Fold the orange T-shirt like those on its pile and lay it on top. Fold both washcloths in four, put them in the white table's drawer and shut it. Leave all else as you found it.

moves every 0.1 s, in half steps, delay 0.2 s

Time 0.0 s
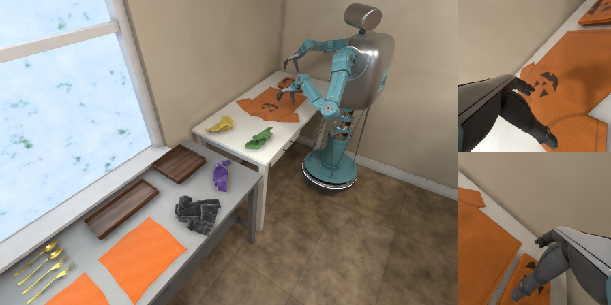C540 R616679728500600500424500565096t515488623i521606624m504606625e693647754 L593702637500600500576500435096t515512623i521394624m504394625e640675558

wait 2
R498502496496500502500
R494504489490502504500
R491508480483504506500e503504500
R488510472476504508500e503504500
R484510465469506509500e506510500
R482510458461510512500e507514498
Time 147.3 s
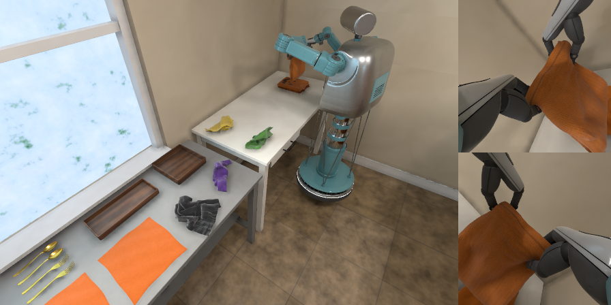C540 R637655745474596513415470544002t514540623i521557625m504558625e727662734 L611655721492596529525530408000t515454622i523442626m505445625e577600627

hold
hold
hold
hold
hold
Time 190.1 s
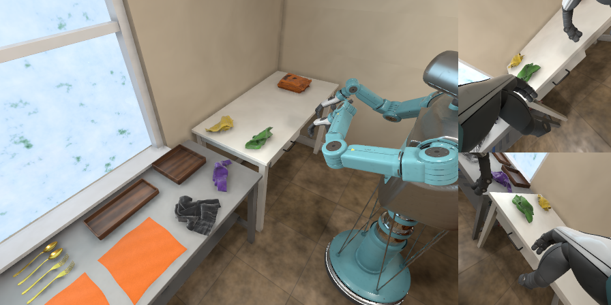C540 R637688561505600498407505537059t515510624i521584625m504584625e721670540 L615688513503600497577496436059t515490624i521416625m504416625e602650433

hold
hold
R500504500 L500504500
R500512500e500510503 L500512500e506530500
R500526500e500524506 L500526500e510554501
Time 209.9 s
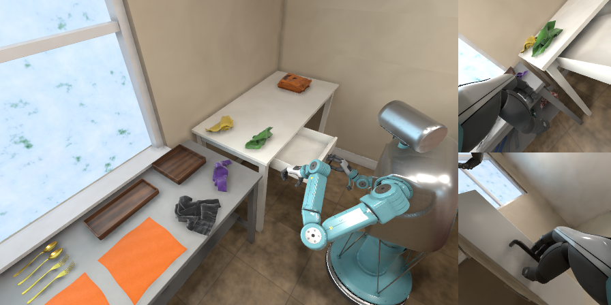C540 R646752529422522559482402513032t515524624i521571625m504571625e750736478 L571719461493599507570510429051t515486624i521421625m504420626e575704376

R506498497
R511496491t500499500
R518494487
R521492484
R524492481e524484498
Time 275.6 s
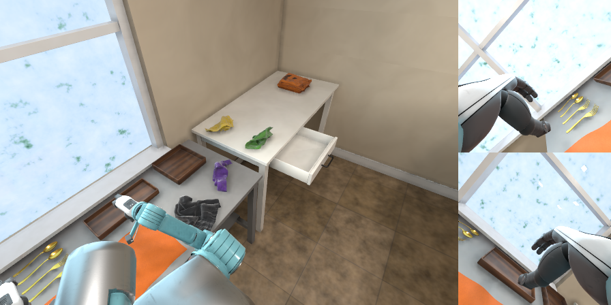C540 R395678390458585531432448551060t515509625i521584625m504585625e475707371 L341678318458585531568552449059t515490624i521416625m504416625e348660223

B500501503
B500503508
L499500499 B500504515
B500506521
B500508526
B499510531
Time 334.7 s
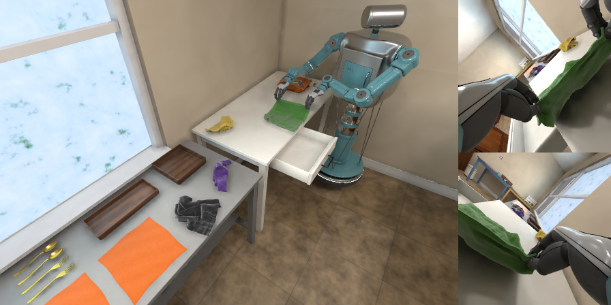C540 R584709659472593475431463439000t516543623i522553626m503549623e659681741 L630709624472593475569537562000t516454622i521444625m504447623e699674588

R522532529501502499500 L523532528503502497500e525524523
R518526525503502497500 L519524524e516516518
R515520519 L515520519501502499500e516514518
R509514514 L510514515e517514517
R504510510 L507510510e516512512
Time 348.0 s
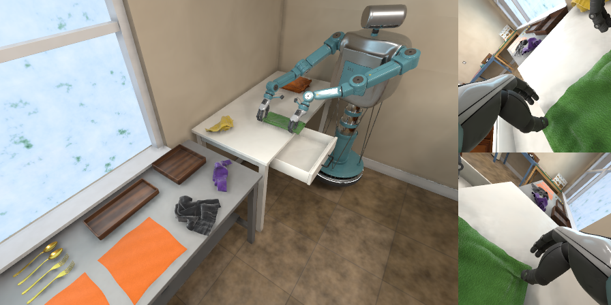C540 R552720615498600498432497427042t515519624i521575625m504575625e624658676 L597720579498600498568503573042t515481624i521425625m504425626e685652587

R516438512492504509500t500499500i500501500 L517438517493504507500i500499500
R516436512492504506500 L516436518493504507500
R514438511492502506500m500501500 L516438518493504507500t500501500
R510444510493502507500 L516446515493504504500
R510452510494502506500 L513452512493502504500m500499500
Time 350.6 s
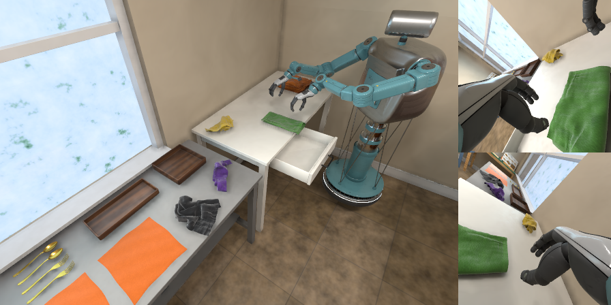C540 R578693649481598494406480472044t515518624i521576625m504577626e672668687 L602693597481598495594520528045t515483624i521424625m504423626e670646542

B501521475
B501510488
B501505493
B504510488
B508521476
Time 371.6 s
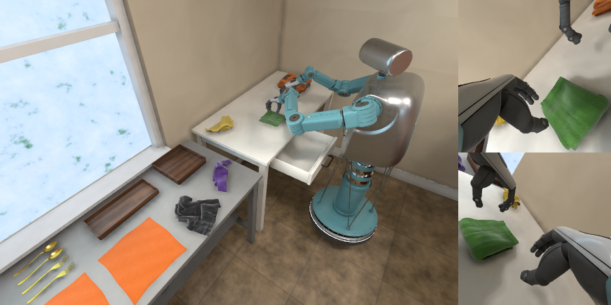C540 R598698649484599504403483520044t515517624i521576625m504577626e695684641 L568704610488599511568517429044t514483624i521424625m504424625e582668514

R577496526502500507500 L556506493504486504500e514514514
R566496521500500506500 L547504495503488506500
R547498514500500503500 L534504496502492504500
R529498511 L524504498501496501500
R513500507500500500500 L510502498
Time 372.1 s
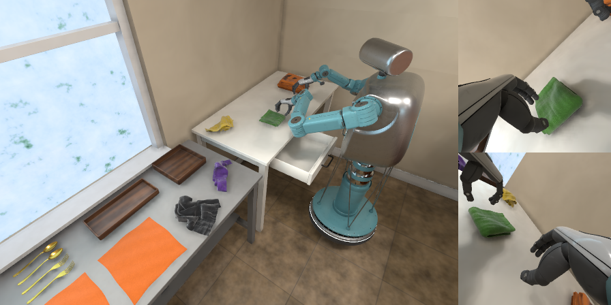C540 R620697656477597505405476519044t515517624i521576625m504577626e720685645 L583706608481597515577524440044t514483624i521424625m504424625e586673517

hold
R500500500
L500500500
L500502500
L500506503
L497514506501500501500
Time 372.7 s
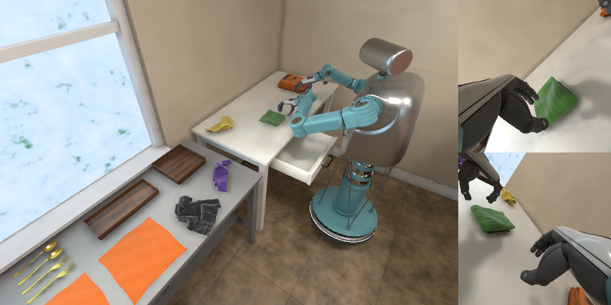C540 R624696658476597505405476519044t515517624i521576625m504577626e724684645 L586706608480597515577525442044t514483624i521424625m504424625e588675518

L496522510502500504500
L495530514502500504500
L493536516503500503500
L493540513503500503500
L496536510503500503500
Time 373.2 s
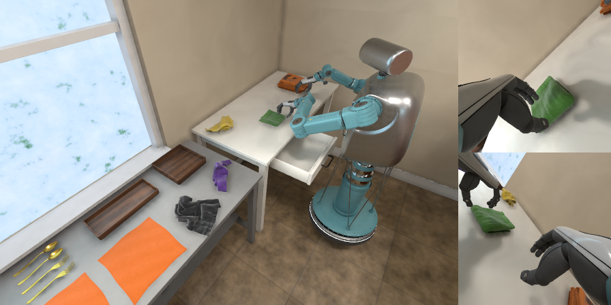C540 R624696658476597505405476519044t515517624i521576625m504577626e724684645 L585712610478596516577527442044t514483624i521424625m504424625e589677519

L497534509e506508503
L499530504501500501500
L499526501
L499524499
L499524499
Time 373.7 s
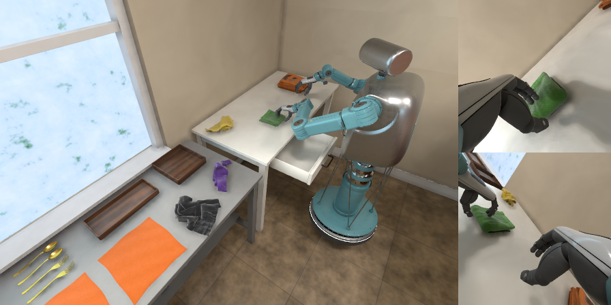C540 R624696658476597505405476519044t515517624i521576625m504577626e724684645 L585721613476596518576529443044t514483624i521424625m504424625e591680520

L500520500
L500514500t501497500i500502500m500502500
Lt501494500i500504500
L500504500t500497500i500502500
L499504501t500495499i500504499m500502499
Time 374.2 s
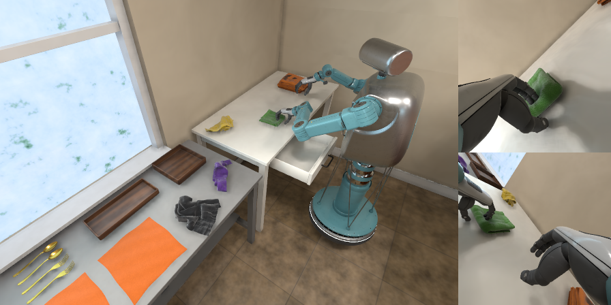C540 R624696658476597505405476519044t515517624i521576625m504577626e724684645 L584726613476595518576530443042t515482624i521425625m504425625e593682519

L497502503t501486497i499510498m500506499
L497502503t502474493i499518496m500510498
L497500503t503473491i499519495m500510498
Lt499509503i501497502m500499502
L497502500t499509503i501498501m500498501
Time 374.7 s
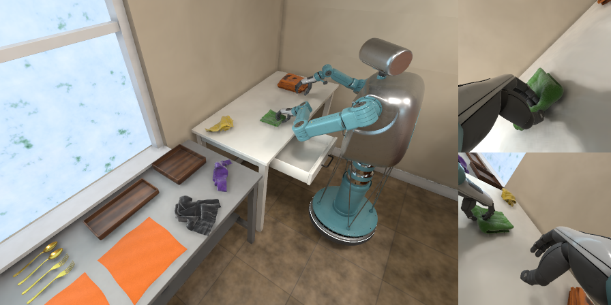C540 R624696658476597505405476519044t515517624i521576625m504577626e724684645 L584726613476596518576530443011t516462620i520438623m504433624e593682519

Lt500494498i500508498m500504499
R500500500 L497502500t503475490i499518494m500510497
Lt504471487i499520492m500511496
L499500501t503473487i499520492m500510497
Lt503474487m501509497
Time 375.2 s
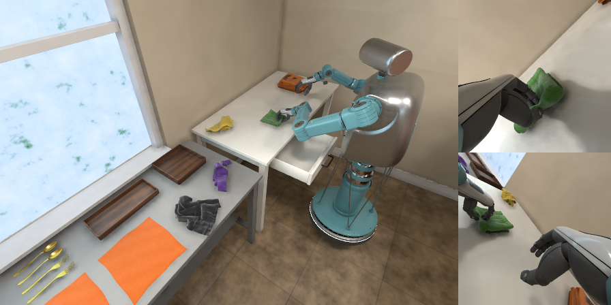C540 R624696658476597505405476519044t515517624i521576625m504577626e724684645 L583726613476595518576530443006t516460621i521440624m504437623e593682520

Lt504473486i500522490m501510496
L500500500t504472485i500524490m501511496
Lm500511496
hold
Lt503470484i498525489m500512495
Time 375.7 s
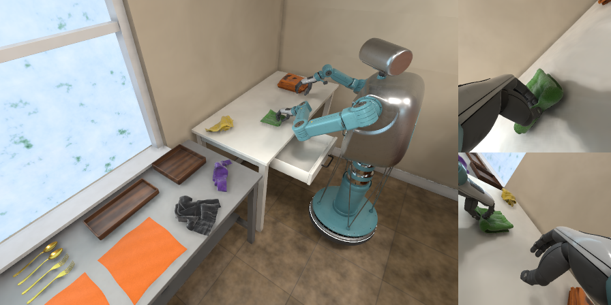C540 R624696658476597505405476519044t515517624i521576625m504577626e724684645 L583726613476595518576530443004t516458621i520440624m504439624e593682520

Lt503470484
Lm501512495
Lt504469483i499526488
hold
Lm501512495
Li499527487
Lt504468482
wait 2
L500496500
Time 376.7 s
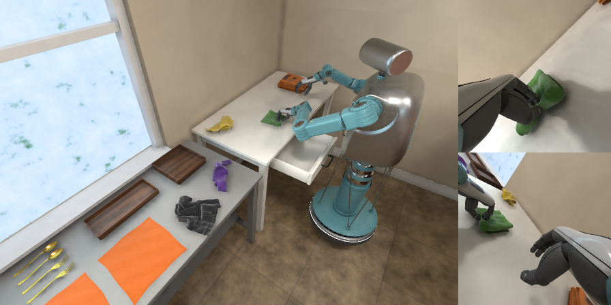C540 R624696658476597505405476519044t515517624i521576625m504577626e724684645 L583726613476595518576530443002t516458622i521441625m504441624e593682520

L500488500501500501500m500513494
L499478499503500503500
L499470499503500506500
L499464499503500506500e489484500
L497462497
L498458493503500503500
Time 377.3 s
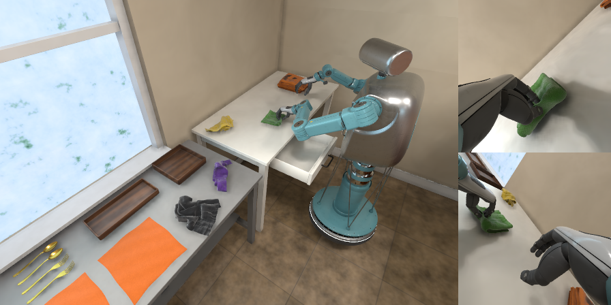C540 R624696658476597505405476519044t515517624i521576625m504577626e724684645 L583721613474595519576532443002t516458622i521441625m503442624e592681519

L498454490504500504500
L497452486t504468482
L494448480502500504500
L495448476502500504500i498528487e480478484
L495452473e480478481
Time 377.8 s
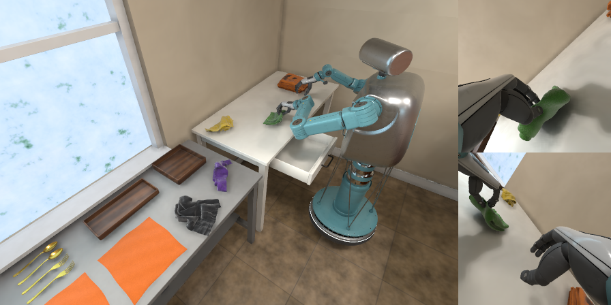C540 R624696658476597505405476519044t515517624i521576625m504577626e724684645 L582710611471593522575536444002t516458622i521441625m503442624e589677518

L494462472501500501500e482484478
L491470469t504467481i497528486m502512494
L486482465
L483488459
L478492451
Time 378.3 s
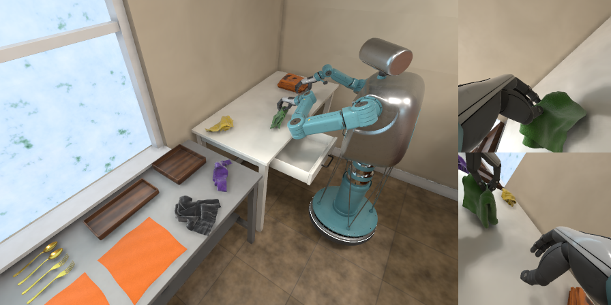C540 R624696658476597505405476519044t515517624i521576625m504577626e724684645 L580698604469592523574539445001t517458622i522441626m503443624e584673512

L472492443499500499500m501512494
L467494436e480484431
L466492432499500499500
L464494430497500497500
L463494429
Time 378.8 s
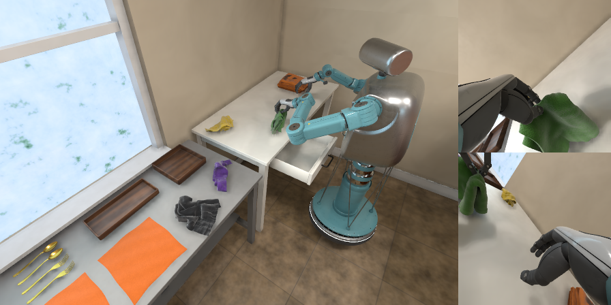C540 R624696658476597505405476519044t515517624i521576625m504577626e724684645 L574695590469592523574538445001t517458622i522441626m503443624e579671497

L464496433497500497500
L467498439e500474428
L470496447499498499500
L475496454499498499500
L482500466
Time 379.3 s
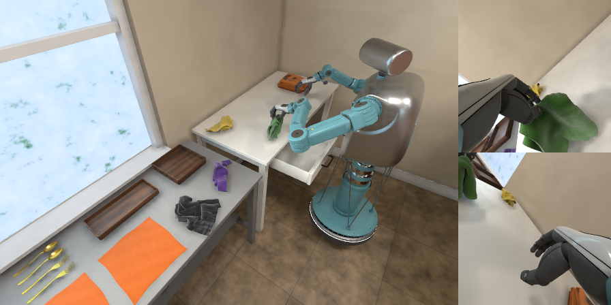C540 R624696658476597505405476519044t515517624i521576625m504577626e724684645 L564694572471593521575536444001t517458622i522441626m503443624e577666476

L488498480499500499500
L494498492
hold
hold
hold
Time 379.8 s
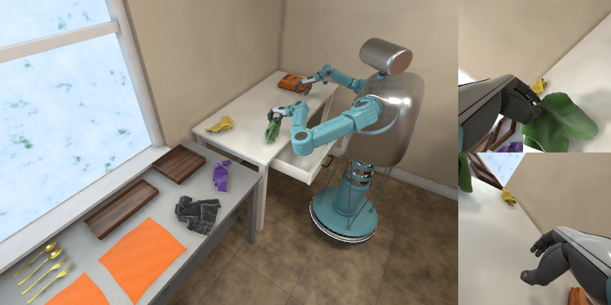C540 R624696658476597505405476519044t515517624i521576625m504577626e724684645 L560694564472594520575534444001t517458622i522441626m503443624e578662468

hold
hold
hold
B493500500
B479500500
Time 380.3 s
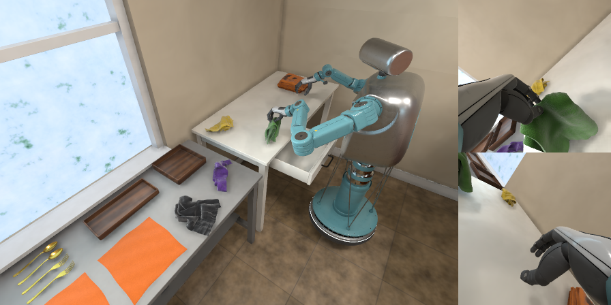C540 R624696658476597505405476519044t515517624i521576625m504577626e724684645 L560694564472594520575534444001t517458622i522441626m503443624e578662468

B464500500
B452500500
B446500500
B445500500
B449500500
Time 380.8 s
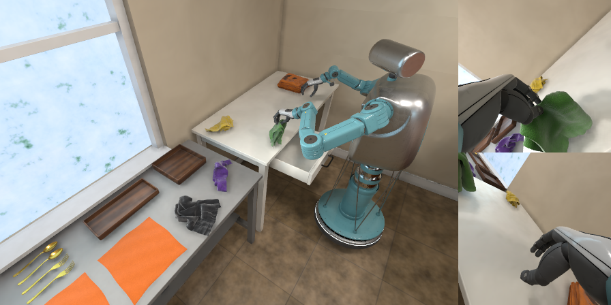C540 R635696649476597505405476519044t515517624i521576625m504577626e736684636 L571694555472594520575534444001t517458622i522441626m503443624e590662459

B458500500
B471500500
B487500500
hold
hold
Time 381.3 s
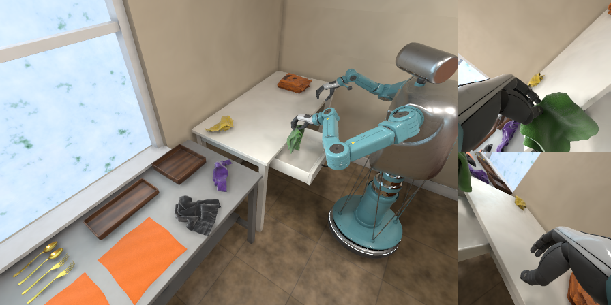C540 R656696633476597505405475519044t515517624i521576625m504577626e756684621 L592693539472594520575535444001t517458622i522441626m503443624e610662444

hold
hold
hold
hold
hold
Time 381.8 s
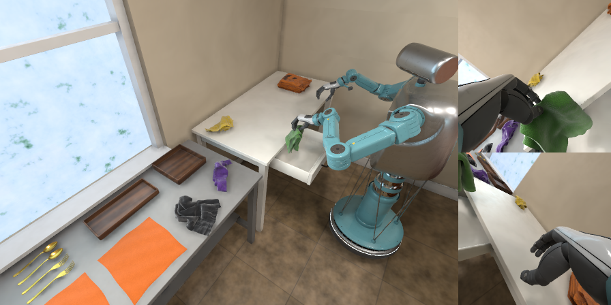C540 R656696634476597505405476519044t515517624i521576625m504577626e756684621 L592694540472594520575534444001t517458622i522441626m503443624e610662444

hold
hold
hold
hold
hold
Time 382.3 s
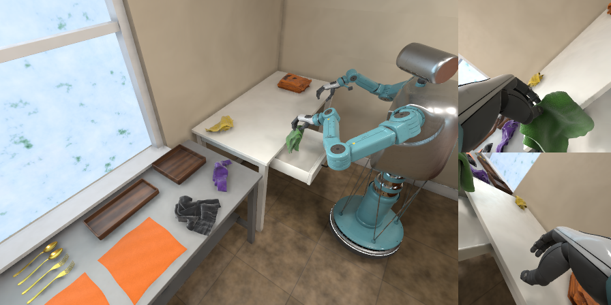C540 R656696633476597505405476519044t515517624i521576625m504577626e756684621 L592694540472594520575534444001t517458622i522441626m503443624e610662444

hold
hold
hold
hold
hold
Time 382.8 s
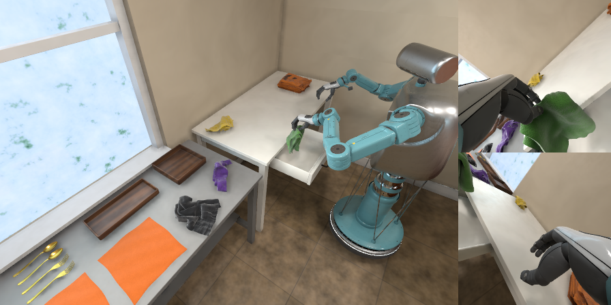C540 R656696633476597505405476519044t515517624i521576625m504577626e756684621 L592694540472594520575534444001t517458622i522441626m503443624e610662444

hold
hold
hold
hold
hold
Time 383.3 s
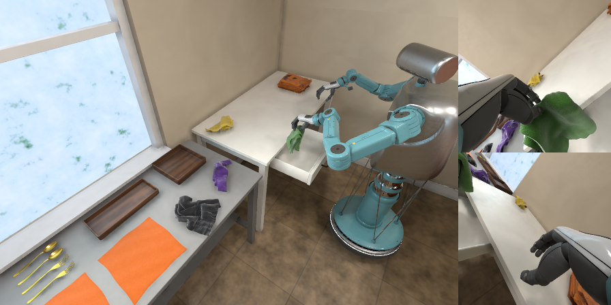C540 R656696633476597505405476519044t515517624i521576625m504577626e756684621 L592694540472594520575534444001t517458622i522441626m503443624e610662444

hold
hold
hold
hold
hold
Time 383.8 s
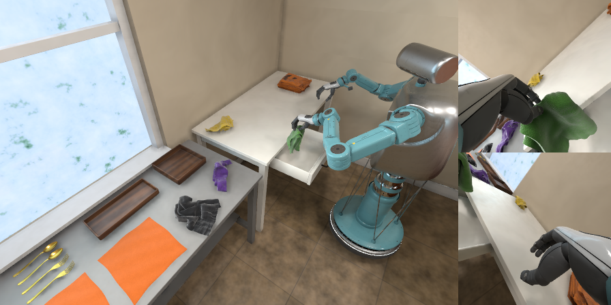C540 R656696633476597505405476519044t515517624i521576625m504577626e756684621 L592694540472594520575534444001t517458622i522441626m503443624e610662444

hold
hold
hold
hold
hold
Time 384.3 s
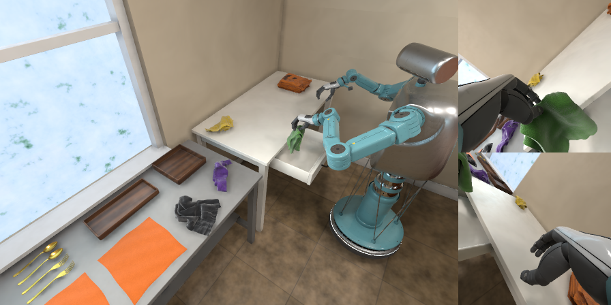C540 R656696633476597505405476519044t515517624i521576625m504577626e756684621 L592694540472594520575534444001t517458622i522441626m503443624e610662444

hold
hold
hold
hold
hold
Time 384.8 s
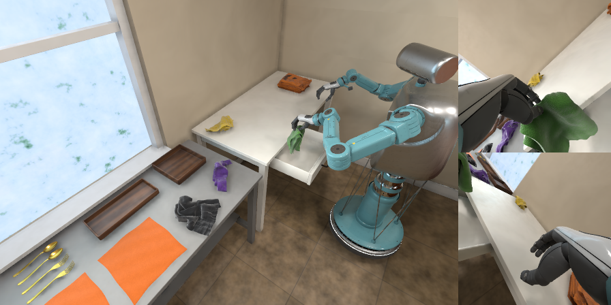C540 R656696633476597505405476519044t515517624i521576625m504577626e756684621 L592694540472594520575534444001t517458622i522441626m503443624e610662444

L503506497500502500500
L508514494501504501500
L515526490503508503500
L518534487504512504500
L518540484506512506500
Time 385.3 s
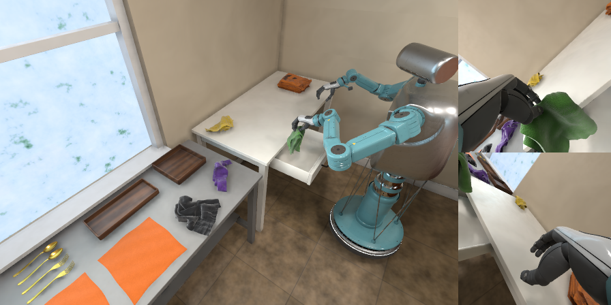C540 R656696633476597505405476519044t515517624i521576625m504577626e756684621 L593695539472594521574535443001t517458622i522441626m503443624e611663442

L519544485506512506500
L517544488506508506500
L511542491507506507500
L501538499509504508500
L494534503510502510500
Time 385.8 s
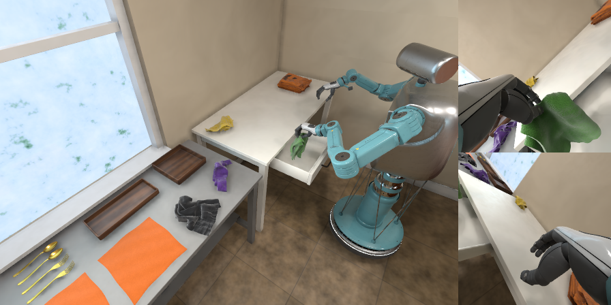C540 R656696633476597505405476519044t515517624i521576625m504577626e756684621 L597705536470591528567541438001t518458622i522441626m503443624e615666434

L489532509512500514500
L483532512515500517500
L481530515516500515500e510526510
L481530515514500514500
L485530510510500512500
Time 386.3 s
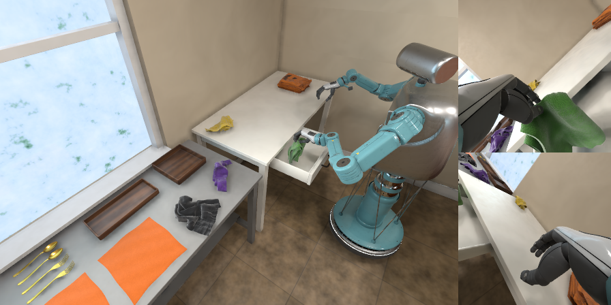C540 R656696633476597505405476519044t515517624i521576625m504577626e756684621 L595715537461584537560554442001t518457622i522440626m503443625e619673433

L492532506506500508500
L497532503504500504500
L501534499
L504532496m502513494
L508530494
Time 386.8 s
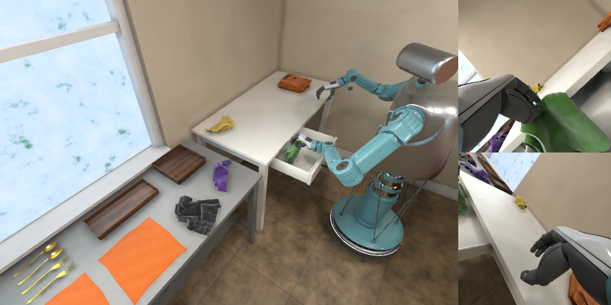C540 R656696633476597505405476519044t515517624i521576625m504577626e756684621 L592723540454577544555564447001t518457622i522440626m503442625e622680436

L510526493
L512524490499500499500m500513493
L517520488496500496500
L521518484494500494500
L522516482494500494500i497529485
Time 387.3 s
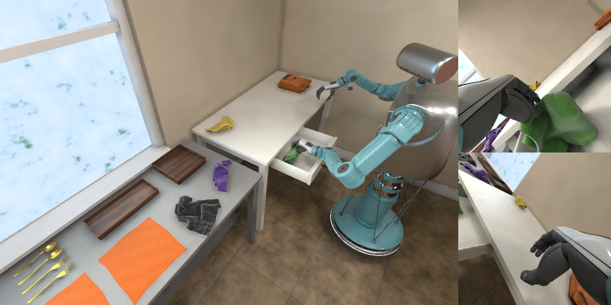C540 R656696633476597505405476519044t515517624i521576625m504577626e756684621 L594730538454577544555564447001t518457622i522440626m505442625e625683435

L524516481493500493500e500492492
L525516482491500492500e497492492
L524514484491500492500e498494493
L522514485493500490500
L517514485491500489500
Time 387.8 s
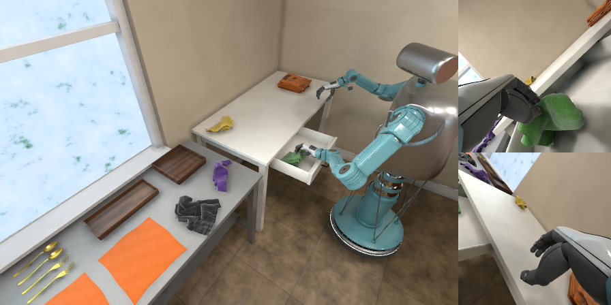C540 R656696633476597505405476519044t515517624i521576625m504577626e756684621 L600735533459582539559557443001t518457622i522440626m504443625e625682433

L514516488490500490500
L508514494490500490500t503467481
L504516498490500490500
L501518501491500489500
L500520500490500488500
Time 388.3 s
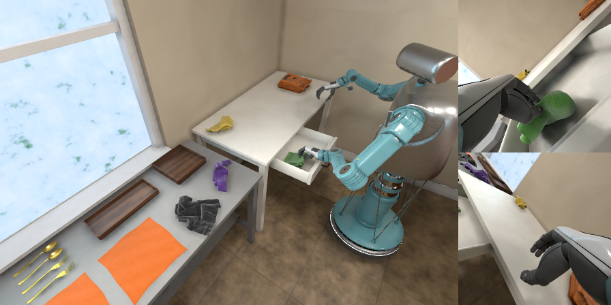C540 R656696633476597505405476519044t515517624i521576625m504577626e756684621 L605740530466588532564547439001t517458622i522440626m504443625e625681432

L500522500487500488500
L499522501486500486500
L499522501487500485500
L499522501488500486500
L500520500487500488500
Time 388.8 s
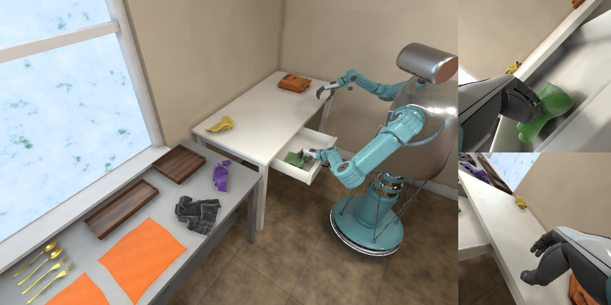C540 R656696633476597505405476519044t515517624i521576625m504577626e756684621 L605745530476595522568532435001t517458623i522441626m504443625e623681435

L499516501488500489500
L499514501490500490500
L499510501493500493500
L500508500496500496500
hold
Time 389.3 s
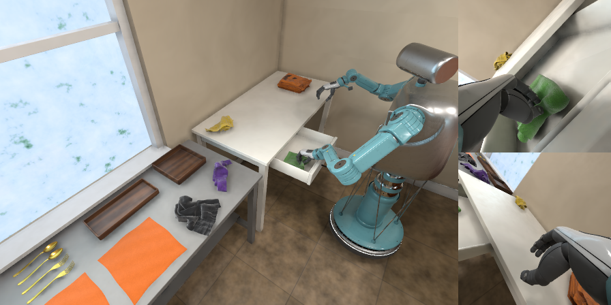C540 R656696633476597505405476519044t515517624i521576625m504577626e756684621 L605750530487598512571518432001t517458623i521441626m504444624e621680439

hold
L500504500
hold
Lt503466481i498528486
Lt502474487i498522490m500509496
L500504500499500499500t499492497i499509496m500502499
Lt497506501i498500499m500497501
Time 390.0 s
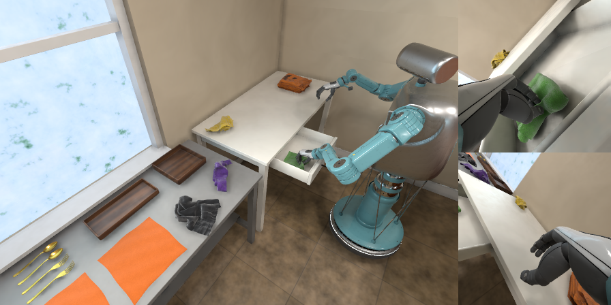C540 R656696633476597505405476519044t515517624i521576625m504577626e756684621 L605751529489599510571515432001t518459623i522441626m504444624e620680440

L500502503499500499500t495507501
L497502503497500497500t496511502i497497500m500493501
L497500503
L497498503498500496500t498509500i499493500m501492500
Lt499505500i500498500m500498500
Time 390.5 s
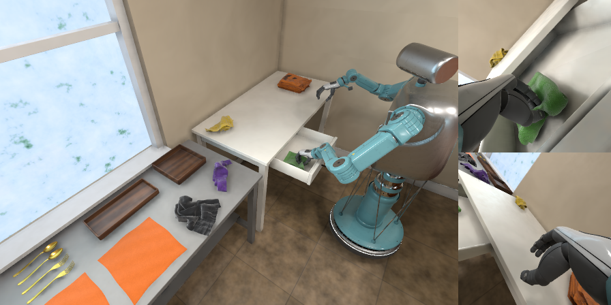C540 R656696633476597505405476519044t515517624i521576625m504577626e756684621 L605751530490599508572513431014t515468625i521439625m504439625e620680440

L496498502497500497500t500507499i501495500m500496500
Lt501501500i501497500m500498500
L499498501497500497500t501502500i501495500m500495500
L499496501497500497500m500497500
L499492501497500497500t501502500i500496500m500497500e490488504
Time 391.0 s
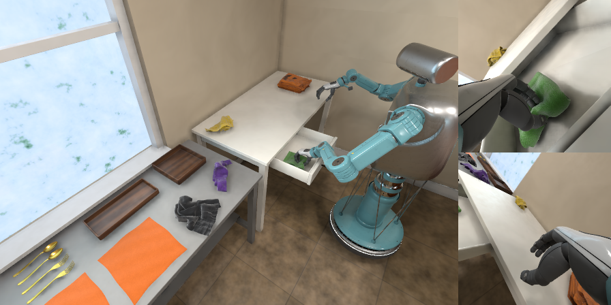C540 R656696633476597505405476519044t515517624i521576625m504577626e756684621 L604751530493600507572509431028t514476624i521433625m504433625e619679441

L500486500497500497500m500498500
L497480500497500497500t500502500i500498500m500498500
L500474500497500497500t500502500i500498500m500498500
L499466501t500502500m500498500
L497458503t500502500i500498500m500498500
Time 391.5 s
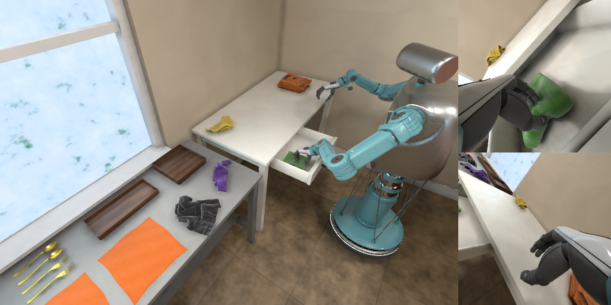C540 R656696633476597505405476519044t515517624i521576625m504577626e756684621 L604747530496600504572506431034t515478624i521428625m504429625e617677442

L494446506500498500500t500502500m500498500
L493436507500496500500t500502500i500498500m500498500
L490428510500494500500t500502500
L489422512500494500500t500502500i500498500m500498500e483468509
L489420512499494499500t500502500e482466510
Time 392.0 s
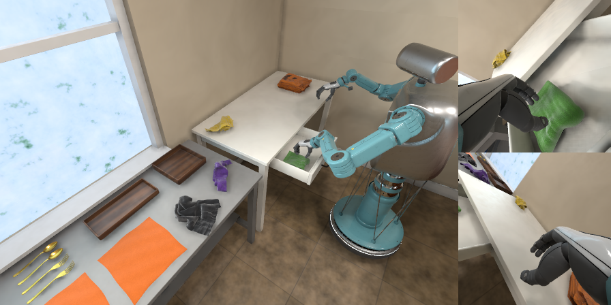C540 R656696633476597505405476519044t515517624i521576625m504577626e756684621 L603733531496600503574505433040t515481624i521425625m504425625e615672441

L489420512499492499500t500502500i500498500m500498500e483468512
L489422512500492500500
L489426512500494500500t500502500i500498500m500498500
L490438510500496500500
L492448509500496500500t500502500i500498500m500498500
